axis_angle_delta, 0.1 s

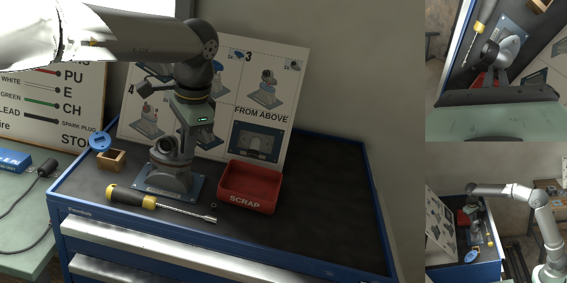R 462 -310 100, 0 0 -100, 80 61 0, 9. Camera -94 -447 522, 81 13 -57, 23 -97 11

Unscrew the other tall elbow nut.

position: 0.0 0.0 0.0; gripper: 2.4
